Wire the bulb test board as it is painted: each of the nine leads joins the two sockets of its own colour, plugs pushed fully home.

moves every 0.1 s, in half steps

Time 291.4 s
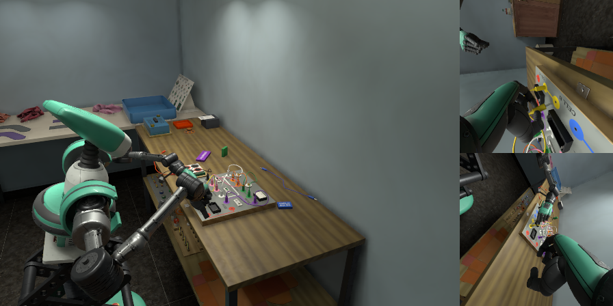C524 R481664491540591514468500595013t518527606i518567608m506544574r490540566l479539560e421649404 L472697578576564514482500598001t518465607i519445608m507455562r490457555l478458551e363675640

hold
hold
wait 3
R500502500
hold
hold
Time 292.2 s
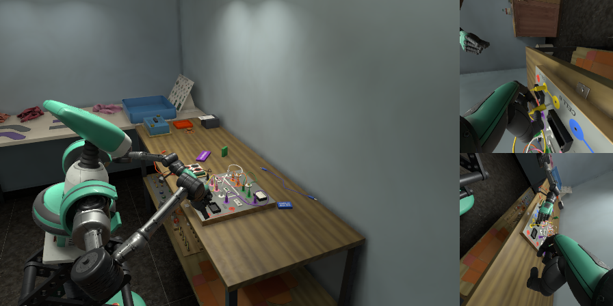C524 R481665491540591513468500595013t518527606i518567608m506544574r490540566l479539560e421649404 L472697578576564514482500598001t518465607i519445608m507455562r490457555l478458551e363675640

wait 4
L500504500
L501510498
L501512498
L500510500
L500510500
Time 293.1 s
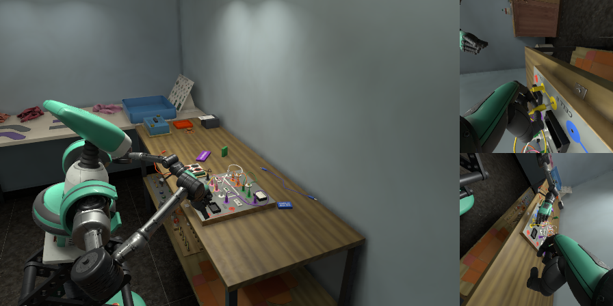C524 R481665491540591513468500595013t518527606i518567608m506544574r490540566l479539560e421649404 L472699578576564513482500598001t518465607i519445608m507455562r490457555l478458551e363676640

L498510499
L498506499
hold
hold
hold
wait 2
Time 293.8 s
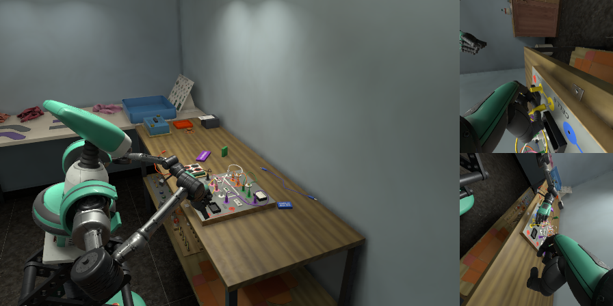C524 R481665491540591513468500595013t518527606i518567608m506544574r490540566l479539560e421649404 L472701578576564514482500598001t518465606i519445608m507455562r490457555l478458551e363677640

Lt500489495i502511492m500500501
Lt501487494i503513491
Lt501486492i502515489
R499498502 Lt502484491i502516488
Lt501488494i502513491m500500499
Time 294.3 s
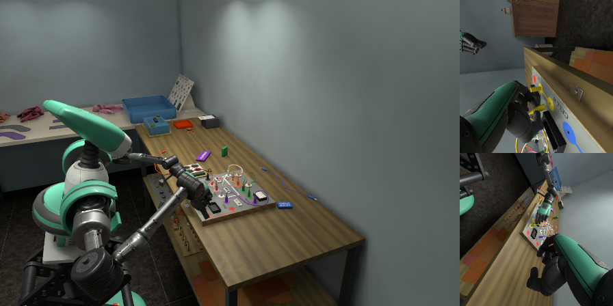C524 R481665491540591513468500595013t518527606i518567608m506544574r490540566l479539560e421649404 L472701578575564514482500598000t517465606i519445608m507455563r490457555l478458551e363677640

Lt501492496i502510493
hold
L500500500
hold
L497500500
L493498500
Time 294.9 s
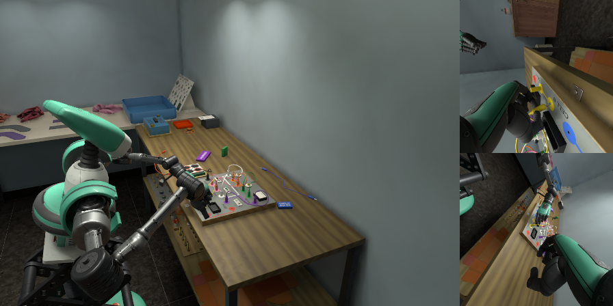C524 R481665491540591513468500595013t518527606i518567608m506544574r490540566l479539560e421649404 L472701578576564513482500598001t517465606i519445608m507455562r490457555l478458551e362677640

L490498497
L487498498
L487500498
L487502498t502489495i503511492m500500501
L490504497t502487493i503513491
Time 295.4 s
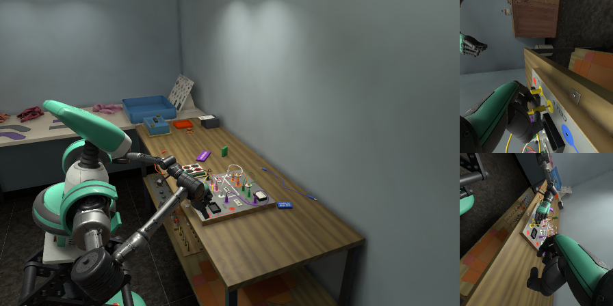C524 R481665491540591513468500595013t518527606i518567608m506544574r490540566l479539560e421649404 L469701577576564513482500598001t517466607i519445608m507455562r490457555l478458551e360676641

L493508500t502485492i503514490
L496514502t503483490i504516488
L498516503t503481489i504518487
L499518504i504518486
L498522506
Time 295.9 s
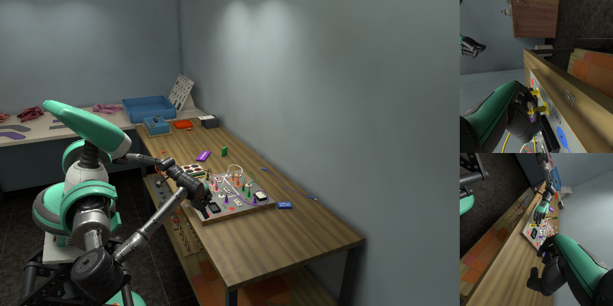C524 R481665491540591513468500595013t518527606i518567608m506544574r490540566l479539560e421649404 L468703577576564513483500598001t516466607i519445608m507455563r490457555l478458551e359677641

L500522507t504480488
L500522507
L501524508
hold
Li504519488
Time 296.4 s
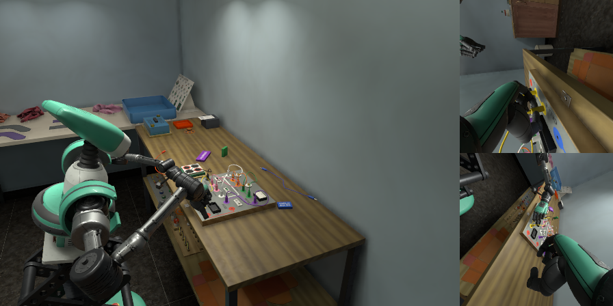C524 R480665490540591513468500595013t518527606i518567608m506544574r490540566l479539560e421649404 L468704577576563513483501598001t515465606i518444608m507455563r490457555l478458551e358677641

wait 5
L501514506t503490495i502510494
L500508503t500501500i500501500
L500504503i500499500
L502500501t500502500i500499500
L502494501t500503501i500498500
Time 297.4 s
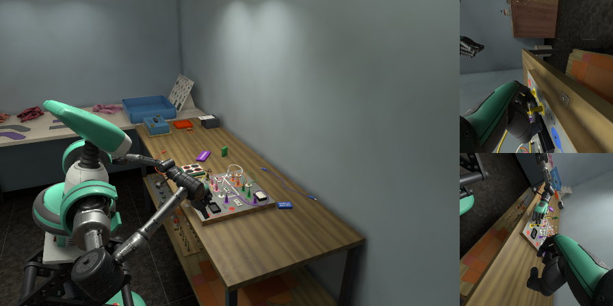C524 R481665491540591513468500595013t518527606i518567608m506544574r490540566l479539560e421649404 L468705577575564513482500598003t515466606i518442608m507455563r490457555l478458551e359677641

L498490499t500503500i500497500
L488480496t501507502i499490500m500501504r500502504l500501503
L476468495500500503500t502504500m500501506r500501503
L472444494498500509500i499495500m500500506r500502506l501502506
L475422496496498519500t502500499m499500506r500501504l501501503
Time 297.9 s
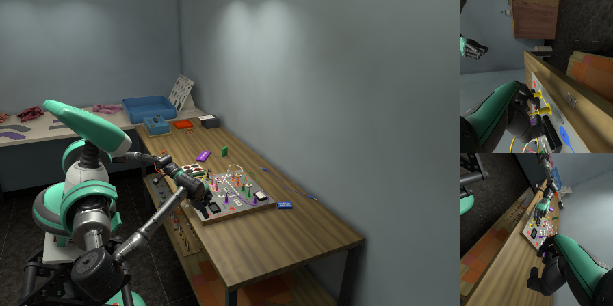C524 R481665491540591513468500595013t518527606i518567608m506544574r490540566l479539560e421649404 L464698577574566513482500598013t516473606i517432608m507456569r490459560l478460554e357674642

L481408496494498531500t501500500i500501499m499501505
L488404496492500537500r500500502l500500502e557458501
L491408498492500537500m500500502r500500502
L491418498495500534500r500500502
L492434497496500525500r500500502l500500502
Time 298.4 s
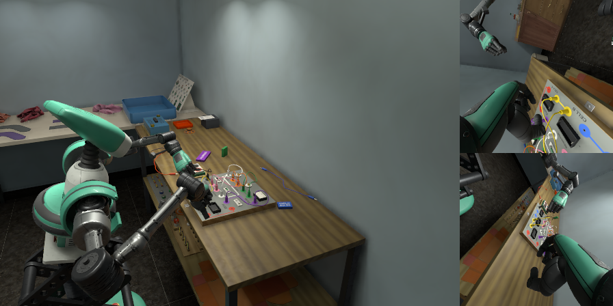C524 R481665491540591513468500595013t518527606i518567608m506544574r490540566l479539560e421649404 L460676576552585510482500598013t517473606i517433607m506457574r490460564l478460558e370664641

L494450498496500515500r500500502
L497474500l501500501
hold
L500500500
Ll500501500
B500501501
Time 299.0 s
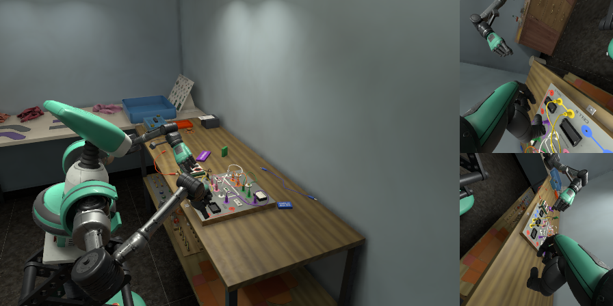C524 R481665491540591513468500595013t518527606i518567608m506544574r490540566l479539560e421649404 L459669575546588508482500598013t517473606i517433607m506456574r490460566l479461559e374662641

B500504510
B501511525
B502519543
B502526557
B502529566
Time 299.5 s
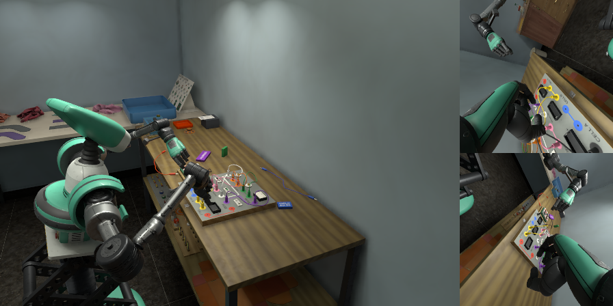C524 R480665516538591519456500590013t518527606i518567608m506544574r490540566l479539560e430649418 L447670597544588515469500595013t517473606i517433607m506456574r490460566l479461559e358662649

B501530568
B501527563
B501522552
B501515537
B501508518
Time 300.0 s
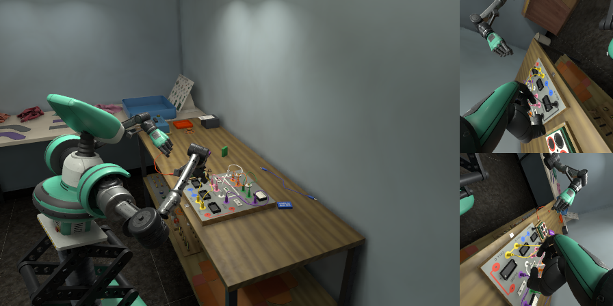C524 R472664551534591525440501580013t518527606i518567608m506544574r490540566l479539560e443649448 L425670624542588522452500588013t517473606i517433607m506456574r490460566l479461559e325662659

hold
hold
hold
hold
hold
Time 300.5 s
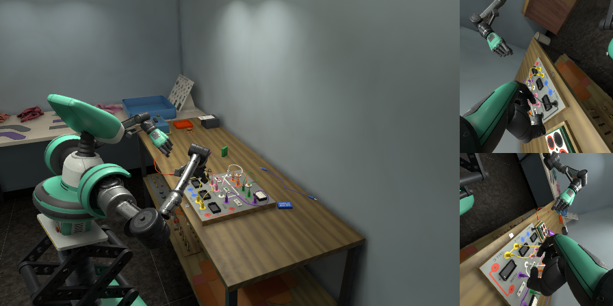C524 R472665550534591525440500580013t518527606i518567608m506544574r490540566l479539560e443649449 L425669624541588523452500588013t517473606i517433607m506456574r490460566l479461559e324662659

L498508509499494502500
L499514514498488503500
L498518519496480505500
L498516519494474508500
L498516516493468510500
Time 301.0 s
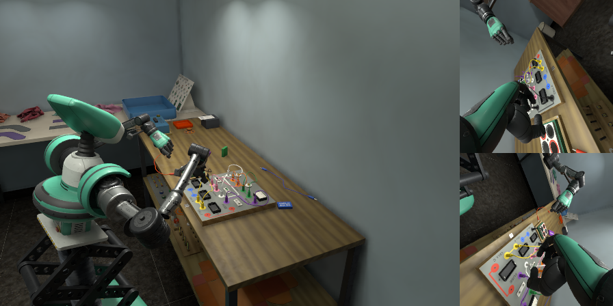C524 R472665550534591525440500580013t518527606i518567608m506544574r490540566l479539560e443649449 L424673628533591525439501579013t517473606i517433607m506456574r490460566l479461559e322662659

L498516516493464510500
L498514516492462511500
L498514516490460510500
L499514514490460507500
L498514516490462507500
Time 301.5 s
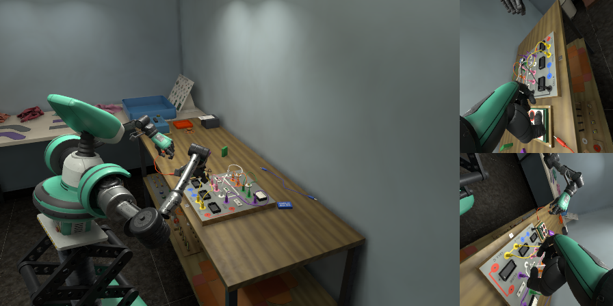C524 R473665550534591525440500580013t518527606i518567608m506544574r490540566l479539560e443649449 L424677632517595526416500554013t517473606i517433607m506456574r490460566l479461559e322662659

L498514516488462506500
L498514516488462506500
L498514513488462506500
L499514514488462503500e497496500
L499514514488462503500
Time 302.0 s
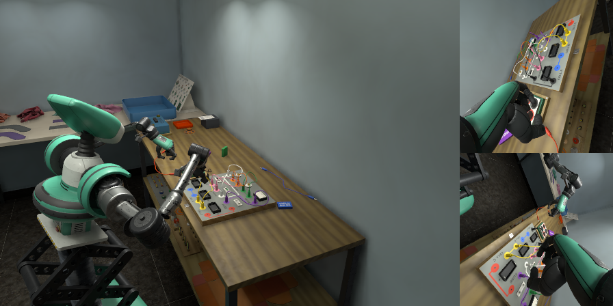C524 R473665550534591525440500580013t518527606i518567608m506544574r490540566l479539560e443649449 L423682636504598518403500522013t517473606i517433607m506456574r490460566l479461559e322662659

L498512516489462502500
L496514515487462500500
L496514515487462500500
L496514515487462500500
L498514516486462499500
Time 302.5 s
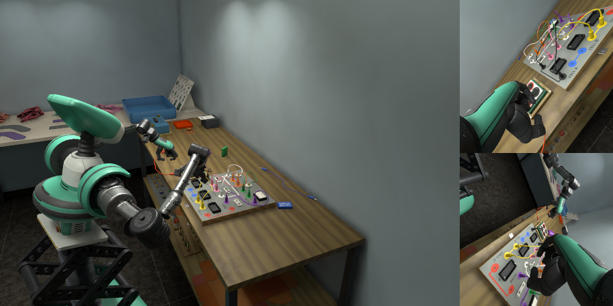C524 R472665550534591525440500580013t518527606i518567608m506544574r490540566l479539560e443649449 L422685639499600506401500488013t517473606i517433607m506456574r490460566l479461559e320663659

L498514516487462498500
L498514516488462496500
L496514515488462496500
L496514515488462496500
L498514513489462494500
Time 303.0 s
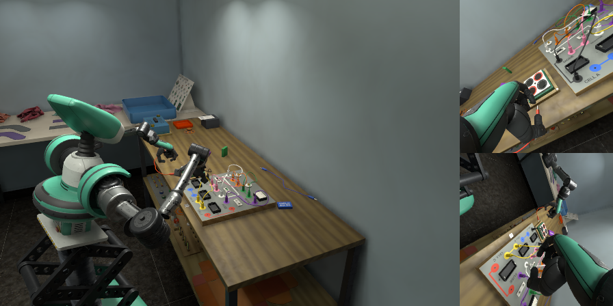C524 R472665550534591525440500580013t518527606i518567608m506544574r490540566l479539560e443649449 L421689643503600495410500456013t517473606i517433607m506456574r490460566l479461559e319665659

L498514513488462493500
L496514515489462492500e491502498
L496514515490462493500e493502500
L498514513492462491500e494506498
L498516513492462491500e497510498
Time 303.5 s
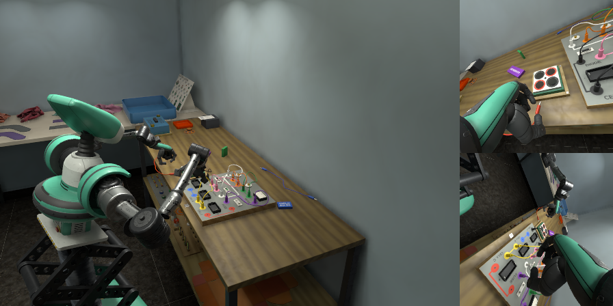C524 R472665550534591525440500580013t518527606i518567608m506544574r490540566l479539560e443649449 L421693646513598488430500428013t517473606i517433607m506456574r490460566l479461559e317666658

L498514516491462488500
L496516515493462490500
L498514513493462490500
L499514512494462488500
L498516513494462488500
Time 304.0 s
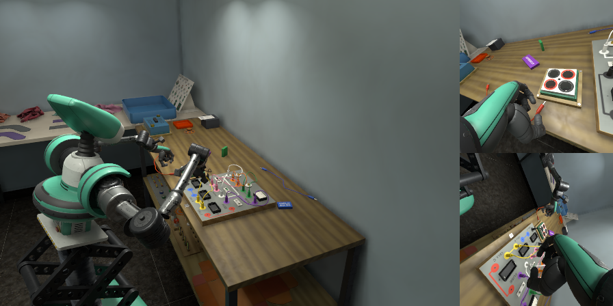C524 R473665550534591525440500580013t518527606i518567608m506544574r490540566l479539560e443649449 L421697650528595488458500409013t517473606i517433607m506456574r490460566l479461559e316669658

L498516513496462489500
L498516513497462488500
L498514513498462486500
L498516513498462486500e510512497
L499518512500462487500e514512498
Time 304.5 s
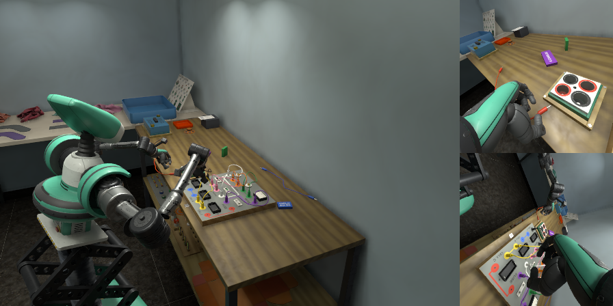C524 R472665550534591525440500580013t518527606i518567608m506544574r490540566l479539560e443649449 L421701654541591496491500400013t517473606i517433607m506456574r490460566l479461559e318673657

L499524512500464487500
L499530512500470490500
L498536513500480493500
L498538509
L499526504
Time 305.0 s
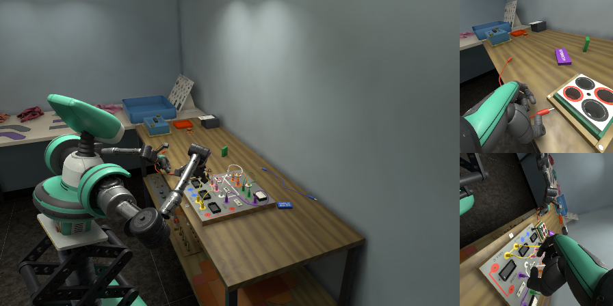C524 R472665550534591525440500580013t518527606i518567608m506544574r490540566l479539560e443649449 L421709657547588504510500400013t517473606i517433607m506456574r490460566l479461559e320678655

hold
hold
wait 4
L504512498
L509524494
L509530494502502501500
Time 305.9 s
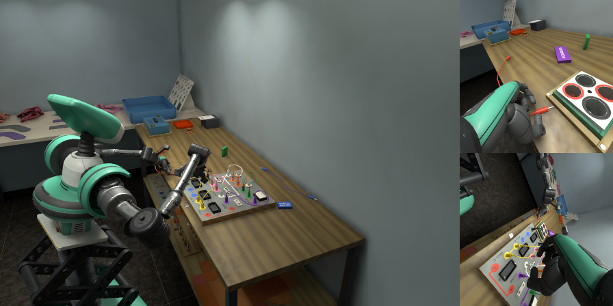C524 R472665550534591525440500580013t518527606i518567608m506544574r490540566l479539560e443649449 L422712656547588504510500400013t517473606i517433607m506456574r490460566l479461559e320680655

L504526498
L500522500
L500518500
hold
L500510500
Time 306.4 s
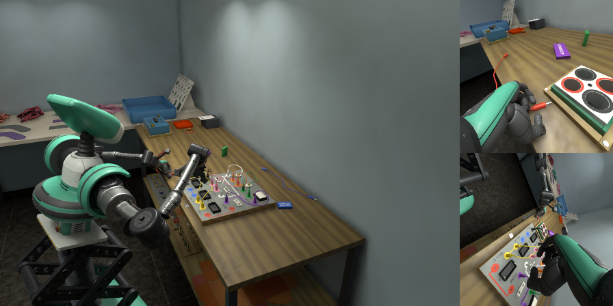C524 R472664550534591525440500580013t518527606i518567608m506544574r490540566l479539560e443649449 L423716656547588505509501400012t518472606i517433607m506456574r490460566l479461559e320681654

L500510500499500502500
Li500500501
Lt500498501i500502501
Lt500496501i500504501
hold
Li500505500
Lt499498500i500505500
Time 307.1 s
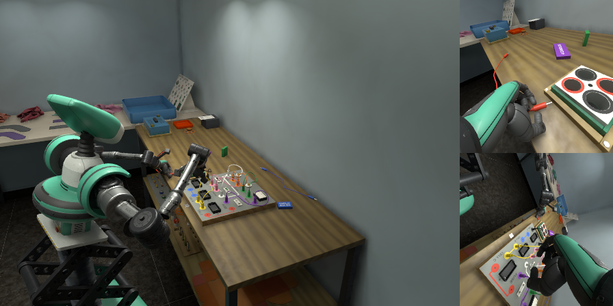C524 R472665550534591525440500580013t518527606i518567608m506544574r490540566l479539560e443649449 L423716656547588505509501400007t519469606i518437607m506456574r490460566l479461559e320681654

Lt499498500
Lt499498501i500504501
L500508500t499497501i500504501
Lt499497501i500504501
Lt499496500i501505500
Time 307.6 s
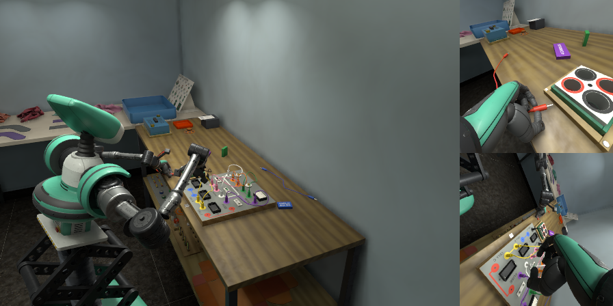C524 R472665550534591525440500580013t518527606i518567608m506544574r490540566l479539560e443649449 L423716656547588505509501400003t518467606i518442608m506456574r490460566l479461559e320681654

Lt499498498i500503498
Lt500491494i502509494m500500498r500500498l500499498
Lt501484490i503514490m500500497r500500497l501500497
Lt501483491i503515491m500500497r500500497l501499497
Lt501483491i503516491m500500497r500500497l501499497
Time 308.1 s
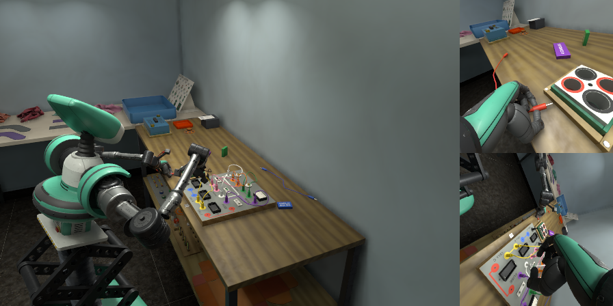C524 R472665550534591525440500580013t518527606i518567608m506544574r490540566l479539560e443649449 L423716656547588505509501400000t519465605i519444606m506456571r490460563l479461557e320681654

Lm500500497r500500497
Lm500500497r500500497l500500498
Lm500500497r500500497l500500498
hold
Lt502483491m500500497r500499498l500499498
hold
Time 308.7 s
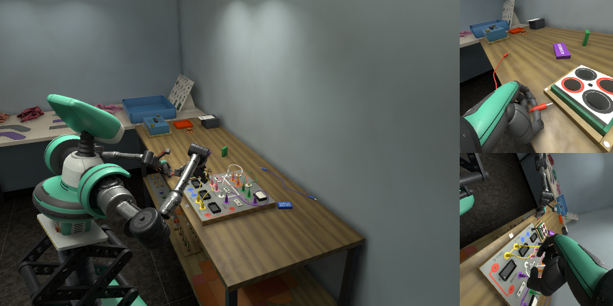C524 R472665550534591525440500580013t518527606i518567608m506544574r490540566l479539560e443649449 L423716656547588505509501400000t518465605i519444607m506456566r490459558l479460553e320681654

hold
Lm500499498r499499498l500499499
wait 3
Rt499495500i499505500 L500492500
Rt499492501i499507500 L500472500e505484506
Rt499493500i499506500 L500442503504504501500t502485491i503515491r500499499
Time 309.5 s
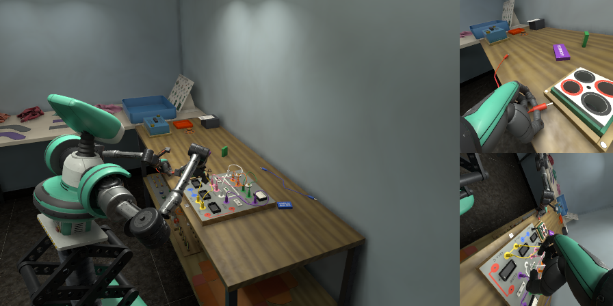C524 R473665550534591525440500580020t517523607i517571608m506544574r490540566l479539560e443649449 L423714656547588504509500400000t518464605i519444607m506455563r490458556l478458551e321680654

L499422504512508501500t501489494i502511494m500499499l500500499
L497420508520514500500t500493497i501507497r500499499
L496430512527520500500
L496438515530524500500r500499500
L495440516531524498500t501493496e467468508
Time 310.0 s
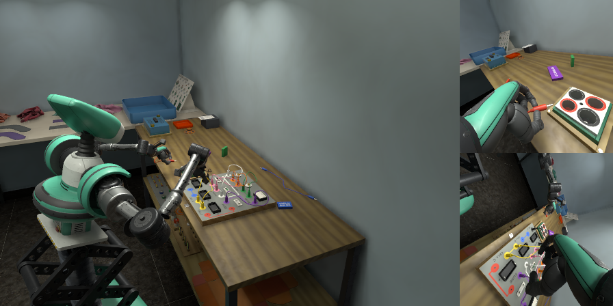C524 R472665550534591525440500580025t516519606i516574608m506544574r490540566l479539560e443649449 L422694660548587515493521403001t518465606i519444608m506454562r490457555l478458550e318673657

L497440518531524496500
L497442518531524496500
L496444519529524494500
L494442521530524493500
L494442521530526490500
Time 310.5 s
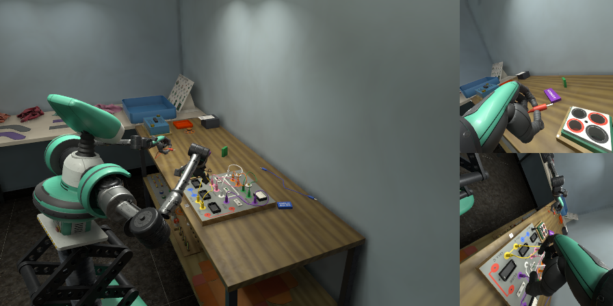C524 R473665550534591525440500580025t516519606i516574608m506544574r490540566l479539560e443649449 L422681665555579526477545414001t518465606i519444608m506454562r490457555l478458550e308667657

L496442519530526490500
L494442518528524489500t501492496i502508495m500501501l500500501
L494442518528524486500
L494442521528524486500
L494442521528524483500l501500500
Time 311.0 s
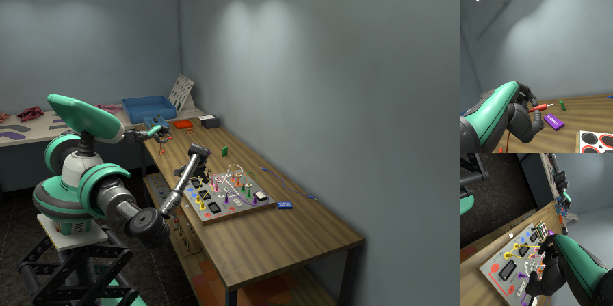C524 R472665550534591525440500580025t516519606i516574608m506544574r490540566l479539560e443649449 L421664670570564532465570438001t518465606i520444607m506455563r490456555l478458551e295661654

L496442522528524483500
L496442519526524482500t501491496i501509495
L496442519524524481500t501489494i501511493
L495442516524524481500t502487493i502512492
L498448513522522481500t501491496i500509495m500499499
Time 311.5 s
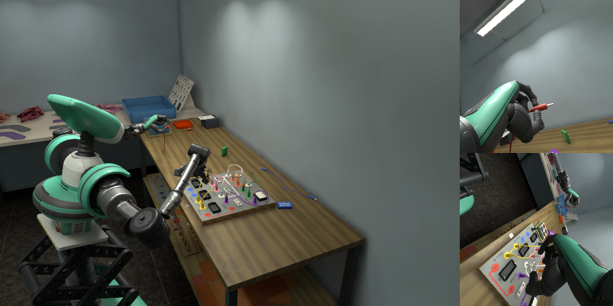C524 R472665550534591525440500580025t516519606i516574608m506544574r490540566l479539560e443649449 L420648675585544528467587463000t519465606i519444607m506455563r490456555l478458551e286657651

L500454507518518483500t501493497i499507496
L499462504512514487500
L500468503510512490500
L500474503508508493500
L500474500505506494500
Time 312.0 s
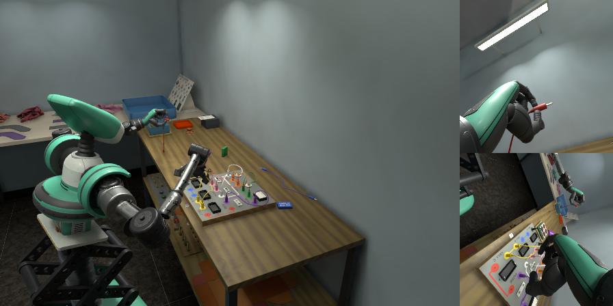C524 R472665550534591525440500580025t516519606i516574608m506544574r490540566l479539560e443649449 L420639676592533522472593475001t519465606i519444607m506454562r490456555l478458551e286658651

L499472502504504495500e502494501
L499472502504504495500e503492502
L500470500
L500474500
L500470500
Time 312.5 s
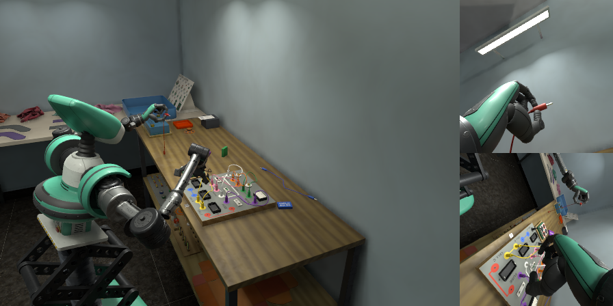C524 R473665550534591525440500580025t516519606i516574608m506544574r490540566l479539560e443649449 L420632676593530521474594477001t519465606i519444607m506454562r490456555l478458551e286657651

L498470499
L498470499
L500472500
L500472500
R499500502 L500472500
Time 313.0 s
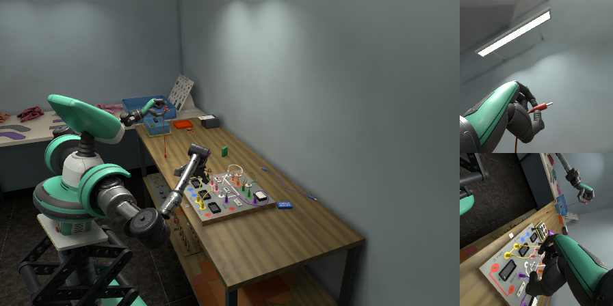C524 R473665550534591525440500580025t516519606i516574608m506544574r490540566l479539560e443649449 L420625676593530520474594477001t519465606i519444607m506454562r490456555l478458551e288655652

R492498514 L499470502
R485498534501500498500 L500472500
R475496556504498495500 L499470502
R466496575506498492500 L499470502
R460494590510498487500 L499460502
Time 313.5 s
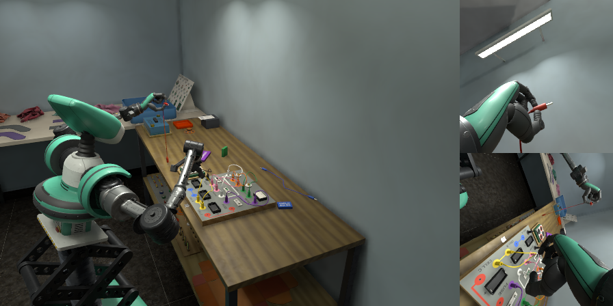C524 R467664563537589528439501579025t516519606i516574608m506544574r490540566l479539560e449649455 L420617676593531521474594477001t519465606i519444607m506454562r490456555l478458551e289653652

R454494598512498484500 L500448500
R453494602516498482500 L500426500
R453494602516496482500e545496574 L500408500e518456506
R453494602516496482500e541490581 L503394492498500499500e524446505
R451492601516496482500 L508390486
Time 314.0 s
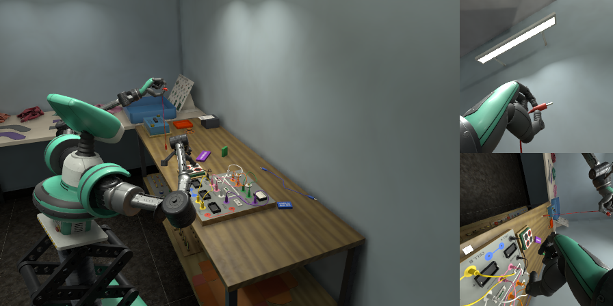C524 R456662590549578539437501578025t516519606i516574608m506544574r490540566l479539560e461649473 L421595676593530520474594477001t519465606i519444607m506454562r490456555l478458551e293644654

R451496601515496484500 L516396479t501490495i502509495m500501501
R453494602515498484500 L525406474t501492496i502507496
R455494604516498482500 L530428467t501491496i502508496
R455494604516496482500 L533450462
R453496602516496482500e505494606 L534472461t501492497i500507496e535476504
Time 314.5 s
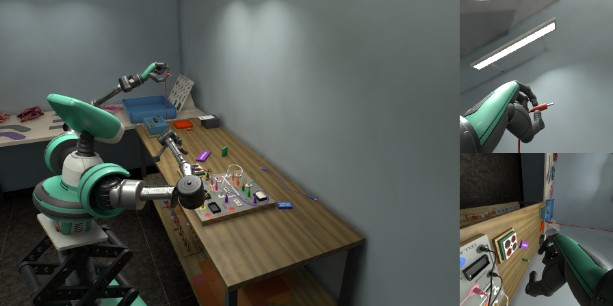C524 R445661614557566548435500576025t516519606i516574608m506544574r490540566l479539560e468648500 L427578669593531520474594477001t519465606i520444608m506455563r490456555l478458551e304632655

R453496602516498482500 L537488458e532482501
R454494601516498482500 L538498456
R456494602515496484500 L538500456
R459496594514496485500 L537500458
R463496585511498488500 L536500459
